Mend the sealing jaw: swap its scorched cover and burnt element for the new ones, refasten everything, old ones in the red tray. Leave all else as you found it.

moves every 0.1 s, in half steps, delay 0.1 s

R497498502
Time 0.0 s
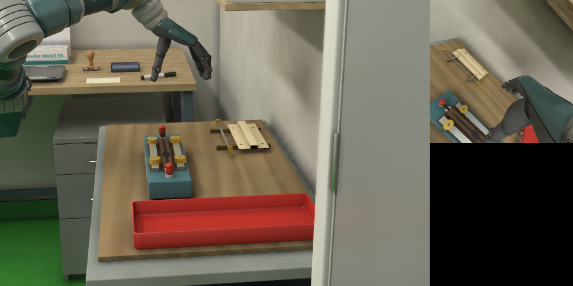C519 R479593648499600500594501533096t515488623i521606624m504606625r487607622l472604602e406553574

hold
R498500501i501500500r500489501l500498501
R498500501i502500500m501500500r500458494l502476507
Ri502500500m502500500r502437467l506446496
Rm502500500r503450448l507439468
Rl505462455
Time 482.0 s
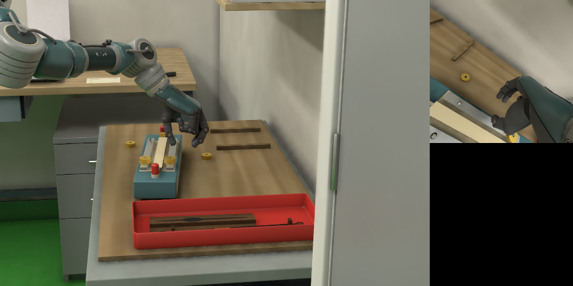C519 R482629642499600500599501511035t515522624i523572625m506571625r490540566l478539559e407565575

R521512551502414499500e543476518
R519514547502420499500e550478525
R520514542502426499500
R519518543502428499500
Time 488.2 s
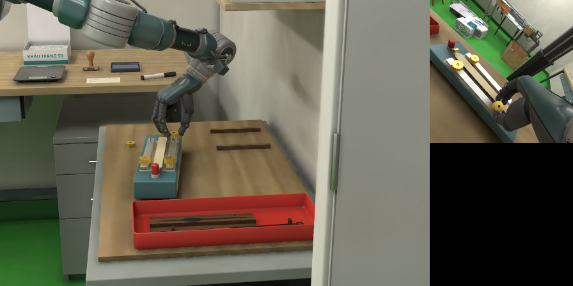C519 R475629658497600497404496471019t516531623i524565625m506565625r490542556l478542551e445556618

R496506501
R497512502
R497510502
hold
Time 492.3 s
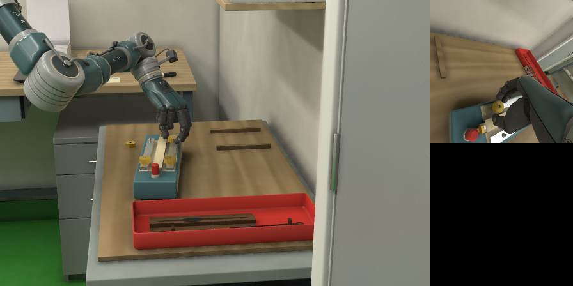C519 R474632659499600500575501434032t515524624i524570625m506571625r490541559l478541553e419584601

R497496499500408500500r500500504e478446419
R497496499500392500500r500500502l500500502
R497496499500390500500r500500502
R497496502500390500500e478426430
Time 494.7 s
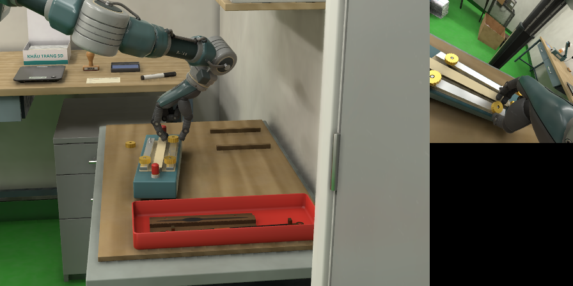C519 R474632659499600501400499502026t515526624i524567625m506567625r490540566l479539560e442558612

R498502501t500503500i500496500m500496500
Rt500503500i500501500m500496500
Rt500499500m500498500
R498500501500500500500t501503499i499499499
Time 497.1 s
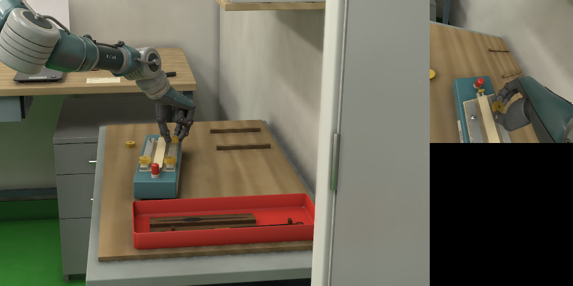C519 R474632658499600500575501566017t514531624i524564625m506562625r489542556l478542551e413559576

R495500503497588499500
R496500505499602498500e509562542
R496500505499608498500
R498498504500610500500t503512497i499493498m500495498
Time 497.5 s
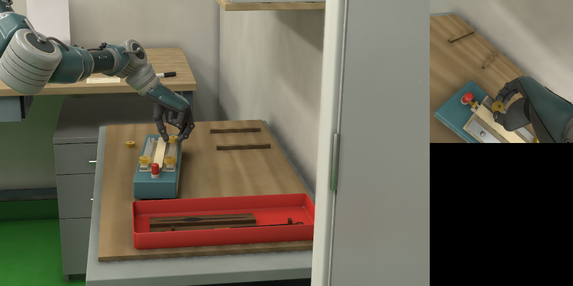C519 R474632658499600500600501506017t514531624i523564625m506562625r489542556l478542551e412570581

R498498504498612501500t501503499i500498499m500498499
R498498504497602499500t500499500i500501500m500501500e529556591
R496498505497564499500i500502500m500502500
Rt501499500i500502500m500502500
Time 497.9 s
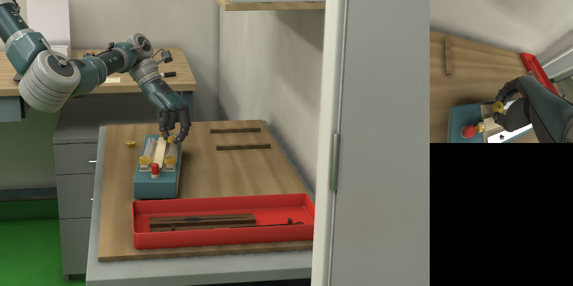C519 R474632659500600501578500437020t514529624i524565625m506563625r489542556l478542551e417583598

Rt501498500i500503500m500502500
Rt501494500i500505500m500506500r500499502l500499501
Rm500506500r500499504l500499504
Rr500498507l501498506
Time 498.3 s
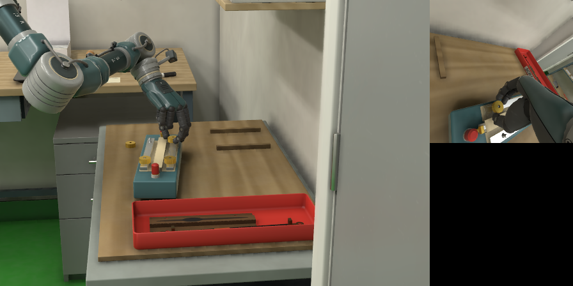C519 R474632659500600500575500434029t515525624i524569625m506568625r490542557l478541551e418585601

R498500501498492501500m500502500
R498498501500456500500r500500504l501500502
R498496501500414500500r500500502l501500502
R496496498500392500500r500500502e475432407
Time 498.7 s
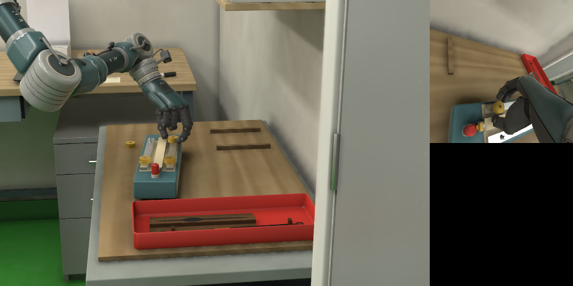C519 R474632659499600500587500451033t515523624i524571625m506571625r490541563l478540557e417583598

R497496499500388500500r500500502l500500502
R498494501501390502500l500500502
R497494502503394501500r500500501
R498496501503406501500
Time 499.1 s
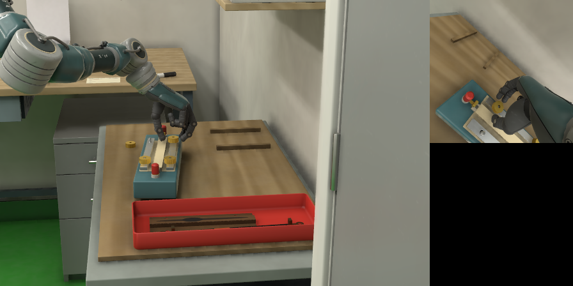C519 R474632659498600499596502528033t515523624i524571625m506571625r490541565l478539559e413569582

R498496501502420499500e507446478
R500496500502432499500
R500498500502442499500
R500498500502446499500
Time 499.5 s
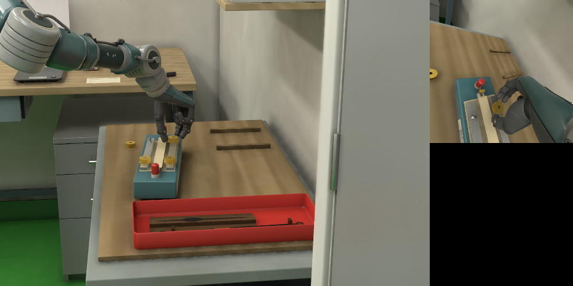C519 R474632659499600499566501575033t515523624i524571625m506571625r490540566l478539560e413559576

R498498501500444500500
R499498503500438500500
R498498504501432502500
R497498502501420502500
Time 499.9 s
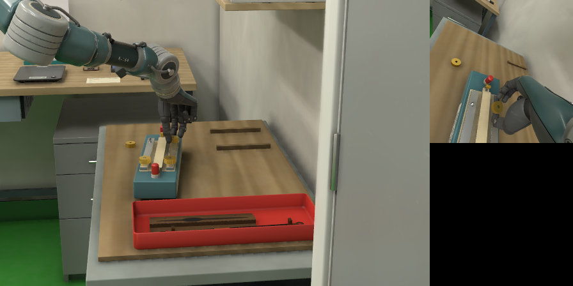C519 R474632658500600499530501596033t515523624i524571625m506571625r490540566l478539560e417555578

R498498504500406500500
R498498504500396500500
R498498504500390500500e563510574
R498500504501388502500
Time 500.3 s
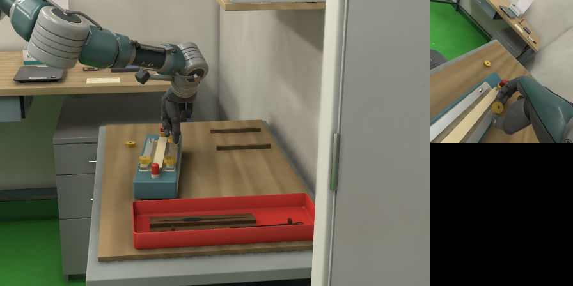C519 R474631658500600500462500593033t515523624i524571625m506571625r490540566l478539560e425559587

R498500501500388500500m500499500
R498502501500388500500t500504500i500496500m500495500e556496590
R497502499497388499500
R498502501497388499500m500495500
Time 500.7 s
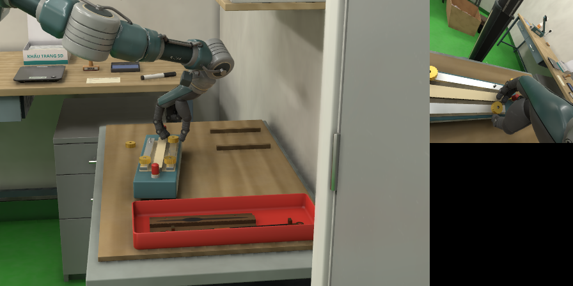C519 R474632659499600501407499536029t515525624i524569625m506568625r490540566l478539560e438559604

R497504502497390499500t500503500i500496500m500495500e529490567
R498502501497420499500m500495500
R497500499497462499500t500503500i500496500m500495500
Rt500503500i500501500m500495500
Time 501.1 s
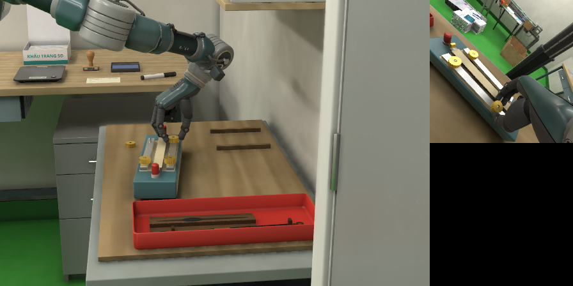C519 R474632659499600500404499472021t515528624i524565625m506562625r490540566l478539560e444557616

Rt501500500i499500500m500499500
R500500500499502498500t501508498i499497499m500497498r500500499l501500499
R500500500499534498500t502515496i499492498m500494497r500500497l501500497
R498500501499576498500t502519494i499490497m500491496e486508468
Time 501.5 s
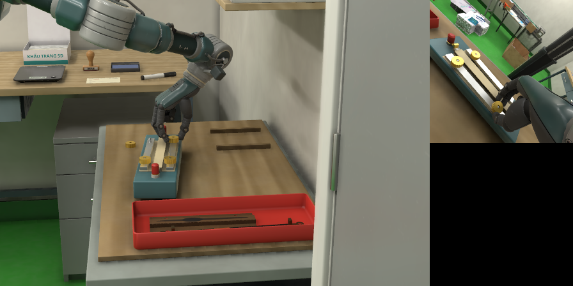C519 R474632659499600500404499473019t515529624i523565625m506561625r490540565l479539559e444557617

R497500499500604500500r500500497l501500497
R497500499502612499500m499490496r500500497l501500498
R497500499502612499500t504518495i499491498l500500498e456510421
R497498499500612500500r500500497l500500498
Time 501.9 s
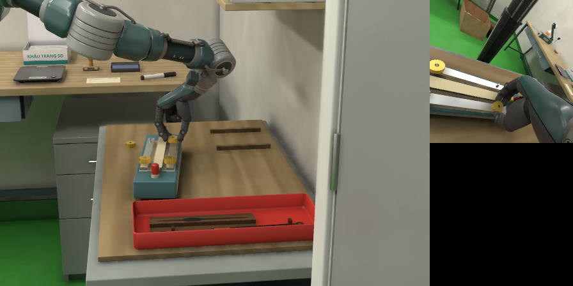C519 R475633659500600500410500544017t513531624i524563625m506561625r490540561l479539556e439560607

R496500501500614500500l500500498
R496500501500614500500r500501497l500501498e437496415
R494500499500610500500
R496500501500606500500
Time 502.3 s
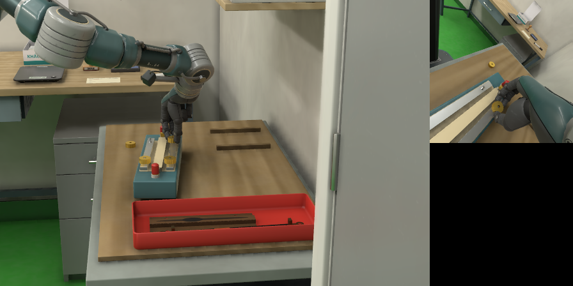C519 R475632659499600499470501595016t513531624i524563625m505560625r490541558l478540553e428560590

R494500502501598497500t505518494i498490497r500501498l500501498
R494500502501586497500
R494500502502574499500
R494500502500564500500t505518494r500502499l500501500e473510484
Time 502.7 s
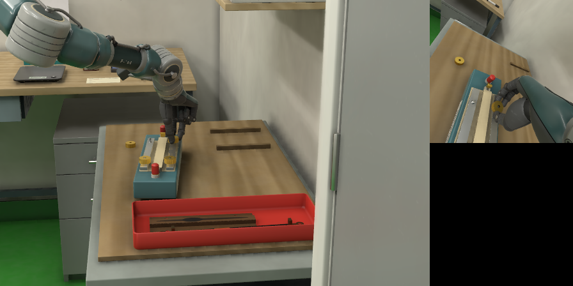C519 R474632658500600499536501593016t514531624i524563625m505560625r490542556l478541551e418556579

R492500503500558500500
R492500503500554500500
R493500504500558500500
R493500504500566500500
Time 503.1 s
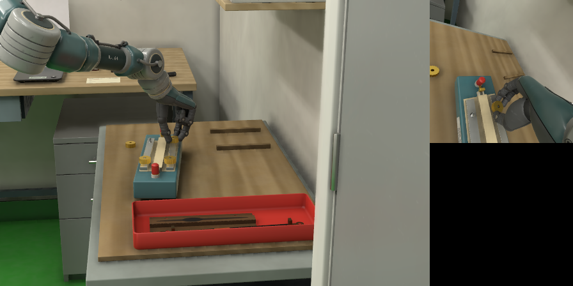C519 R474632658499600499570501571016t514531624i524564625m505560625r490543556l478542551e413559576

R493500504499580498500
R494500506499594498500
R494500506499606498500e511564550
R496500505502610499500e522566567
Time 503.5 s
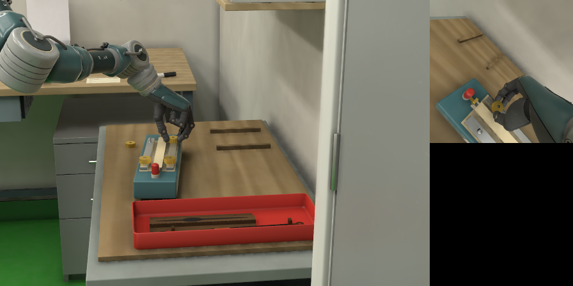C519 R474632658499600500598501518016t514531624i524564625m505560625r490543556l478542551e411569580

R497500507500612500500t502509497i499495498m500495498
R497500507499614498500t500501500i500501500m500500501
R496500505497588499500t500499500m500501500
R496498505497544499500t501499500i500502500m500502500
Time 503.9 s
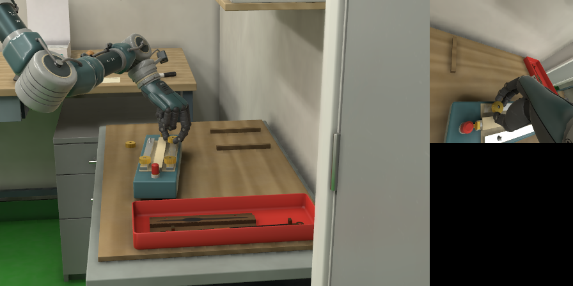C519 R474632659500600500582501442019t513529624i524564625m505561626r490543556l478542551e416583596

R497500502500514500500t501499500i500502500m500502499
Rt501498500i500503500m500502499
R497498502500500500500t501493500i500506500m500509499r500498504l501498502
Rt501494500l500499503
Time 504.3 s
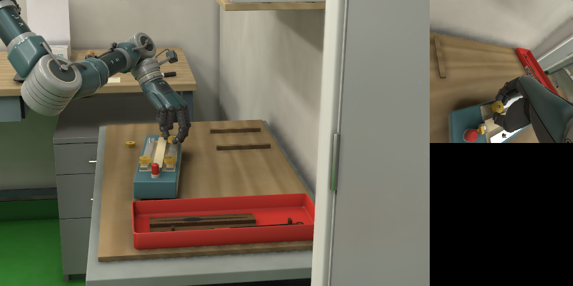C519 R474632659499600500575501434024t514527624i524567625m505564625r490543556l478542551e417586602

Rt501496500m501505500r500498507l501498505
R498500501500480500500r500500504e500482478
R498498501500438500500r500500504
R498496501500404500500l500500502
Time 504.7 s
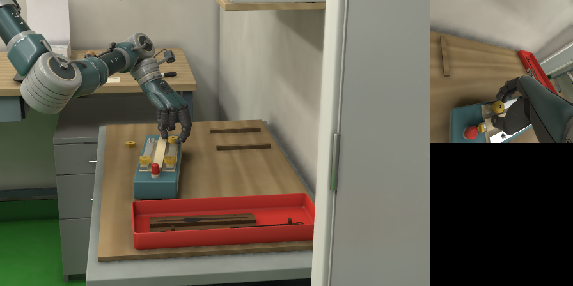C519 R474633659499600500582501442035t515522624i524571625m506571625r490541563l479540556e417585600

R497494499500390500500r500500502
R497494499500388500500r500500502l500500502e475424418
R497494502502390499500
R498496504503398501500r500499501
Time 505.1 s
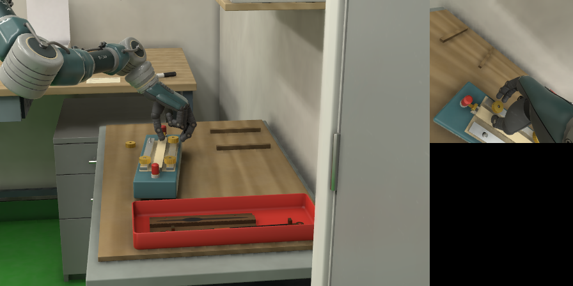C519 R474632659499600499599501517035t515522624i524571625m506571625r490541565l478540558e412572584

R498496501503410501500l500500501
R500496500502424499500
R500496500502438499500
R500498500503444501500
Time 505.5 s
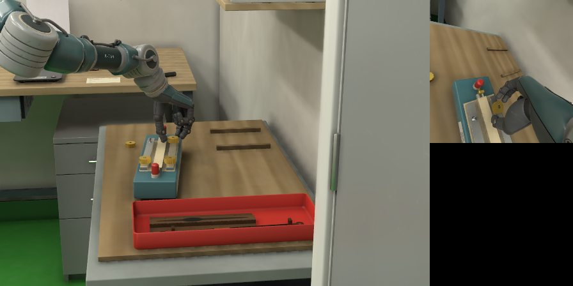C519 R474632659499600499570501571035t515522624i524571625m506571625r490540566l478540559e412561577

R499498503501446502500
R499498503500442500500
R498498504500436500500
R498498501502428499500
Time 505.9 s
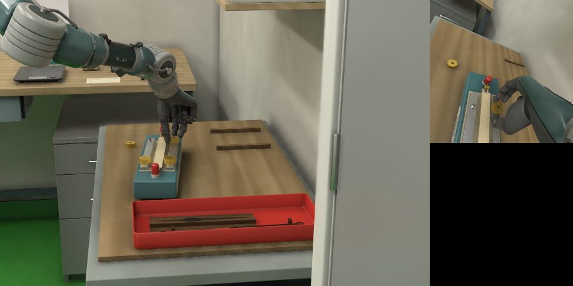C519 R474632658499600499536501593035t515522624i524571625m506571625r490540566l478540559e416556577

R498498504502416499500
R497498502500406500500
R498498504500396500500e559512564
R498498504500390500500
